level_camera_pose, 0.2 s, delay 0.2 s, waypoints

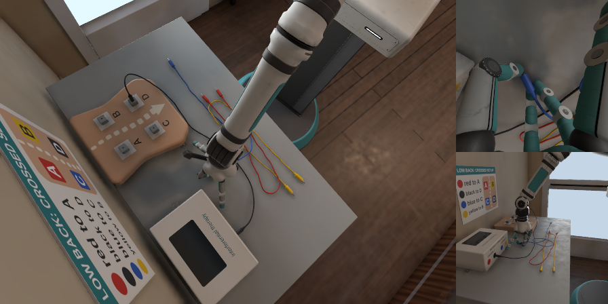R 57 788 168, 1 100 0, 91 -1 40, 17, tips 0 -35 146, 113 -36 129, 6 4 147, -6 5 148, -109 -35 132. Base. Camera 804, 11 95 28, 99 -11 0
R514697292501600500591499540017t500500500i500500500m500500500r500500500l500500500 B500500500

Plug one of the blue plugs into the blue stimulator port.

R514698292501600500591499541017t500501500i499500500m498502499r502500499l499500500
